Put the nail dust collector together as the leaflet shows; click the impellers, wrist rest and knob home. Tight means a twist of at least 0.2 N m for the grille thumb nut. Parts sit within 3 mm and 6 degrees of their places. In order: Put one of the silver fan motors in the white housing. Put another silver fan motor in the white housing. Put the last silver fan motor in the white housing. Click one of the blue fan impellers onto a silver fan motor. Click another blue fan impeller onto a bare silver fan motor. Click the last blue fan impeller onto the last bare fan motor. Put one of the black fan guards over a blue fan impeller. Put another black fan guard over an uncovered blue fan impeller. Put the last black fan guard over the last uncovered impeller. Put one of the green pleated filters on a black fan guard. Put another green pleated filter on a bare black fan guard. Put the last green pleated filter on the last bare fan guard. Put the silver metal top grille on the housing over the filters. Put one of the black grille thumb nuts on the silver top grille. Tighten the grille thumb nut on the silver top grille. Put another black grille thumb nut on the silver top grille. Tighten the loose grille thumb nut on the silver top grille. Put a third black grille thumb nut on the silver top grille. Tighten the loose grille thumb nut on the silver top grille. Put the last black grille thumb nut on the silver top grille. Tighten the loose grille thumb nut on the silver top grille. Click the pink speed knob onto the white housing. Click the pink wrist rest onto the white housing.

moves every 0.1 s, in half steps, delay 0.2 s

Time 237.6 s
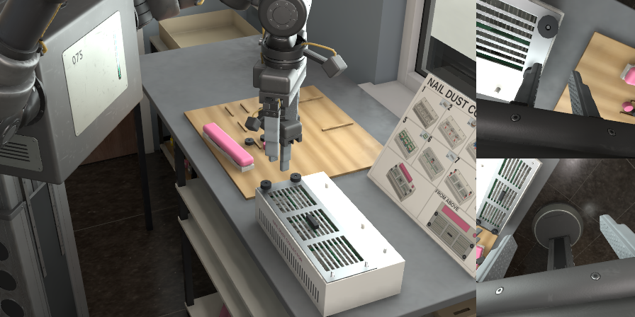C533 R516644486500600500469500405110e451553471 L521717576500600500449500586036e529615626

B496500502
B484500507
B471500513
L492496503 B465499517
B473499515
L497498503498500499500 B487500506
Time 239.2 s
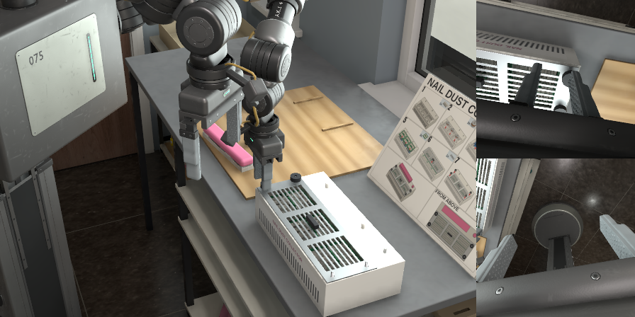C533 R488644467500600500450500414110e421553466 L511717554500600500469500595036e530615601

B500500435
B501500445
R506500502 L503502503 B501500458
B500500471
B500500487
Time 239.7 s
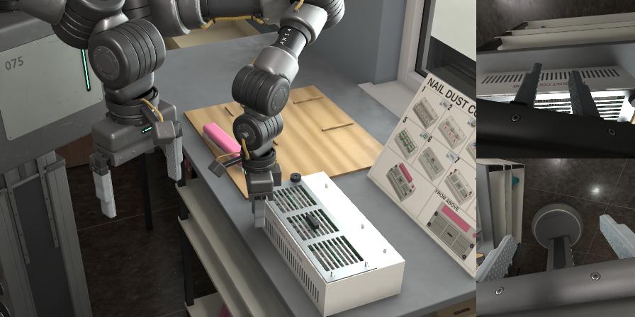C533 R465644446500600500431500427110e399553461 L508717525500600500491500600036e537615565

R500498504 L500498506
hold
hold
hold
L499500497
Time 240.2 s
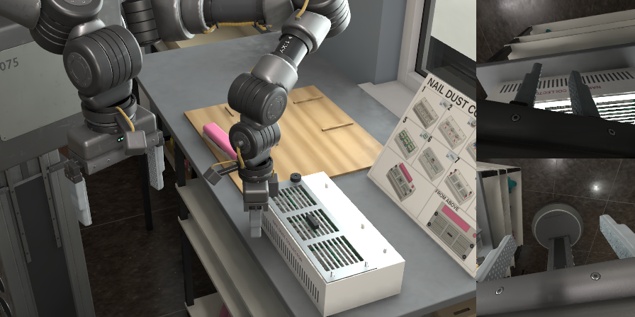C533 R458644441500600500426500432110e394553460 L506717518500600500498500600036e538615558

hold
hold
hold
hold
hold
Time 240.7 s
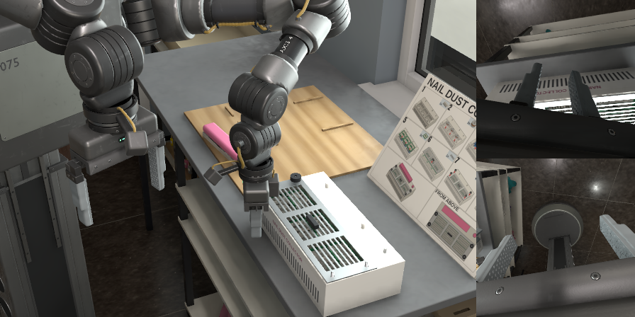C533 R458644441500600500427500432110e394553460 L506717518500600500498500600036e538615558

L512500518500492500500
L525500538500484500500
L543500565500472500500e522516589
L554502585500464500500e523526618
L558502597500458500500e517524632
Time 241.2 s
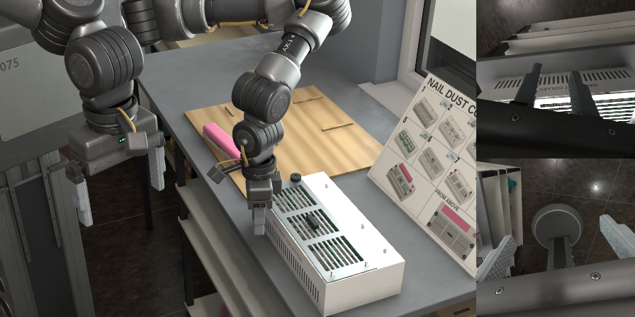C533 R458644441500600500427500432110e394553460 L508717521500600500493500600036e539615562

L554502600500456500500e507514632
L547500597500458500500e497510628
L542500597500456500500e488514625
L535502599500458500500e481512622
L531504599501458498500e475514615
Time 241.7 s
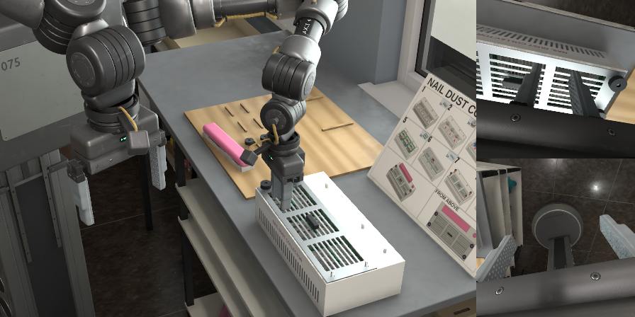C533 R459644441500600500427500432110e394553460 L521718543500600500461500592036e542620592

L525502597501458498500
L522502595500458500500
L515504597502458501500
L510506597502456501500
L505508595500458500500
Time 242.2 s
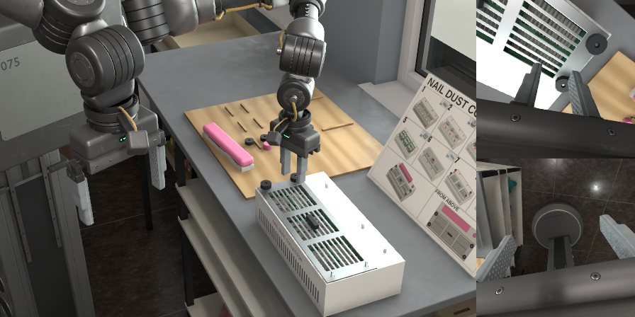C533 R459644441500600500427500432110e394553460 L529718567500600499431501572036e536624621

L500512595500458500500
Re498500499 L494514595500458500500e429534590
L489516597503456499500e427520583
L482516596503458499500e426502576
L478516597501458498500e425486569
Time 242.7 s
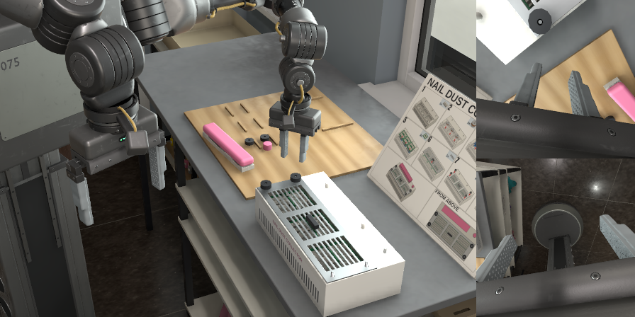C533 R459644441500600500427500432110e394553460 L530721590500600499410500543036e520634647

L472518596500458500500e424470564
L469518597500458500500e422464554
L463518595500456500500e418472553
L459518596500456500500e410484552
L451520594500458500500e408488547
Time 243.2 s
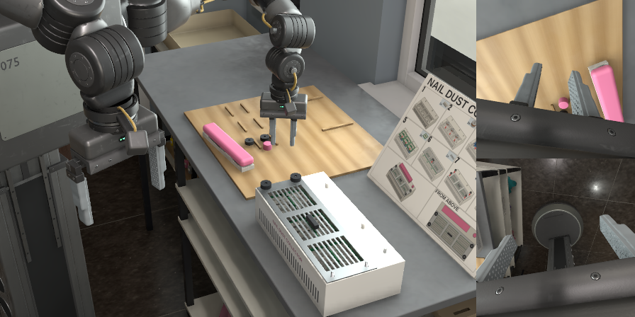C533 R459644441500600500427500432110e394553460 L525724611500600500401500512036e502630663

L446520595500458500500e403490542
L440522594500458500500e398492538
L438522589500460500500e398498532
L446520575500468500500e417500523
L461516553500476500500e443502513
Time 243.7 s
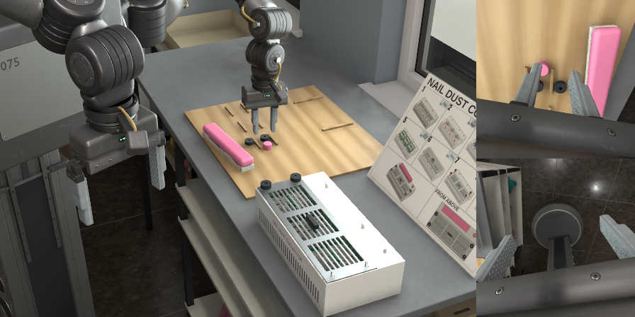C533 R459644441500600500427500432110e394553460 L514729635500600500403500476036e479626674

L479510526
hold
hold
hold
hold
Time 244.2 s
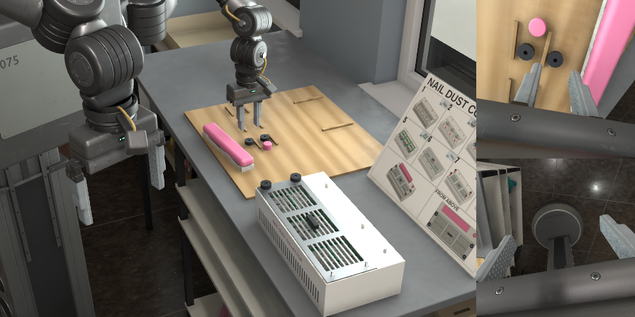C533 R458644442500600500427500432110e394552460 L504733648500600499410500456036e466627678

L500518500
L500538500
L500554500
L500554500
L500540500e505532498
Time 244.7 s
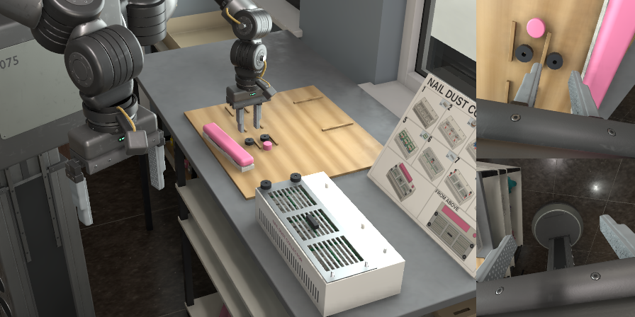C533 R458644441500600500427500432110e394552460 L504737648500600500410500456036e467628678

L500524500
hold
hold
hold
hold
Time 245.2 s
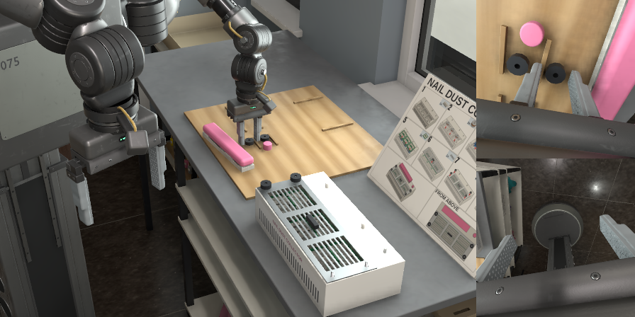C533 R459644441500600500427500432110e394553460 L504745648500600500410500456036e469635677

L500500500500500500464
hold
hold
hold
hold
hold
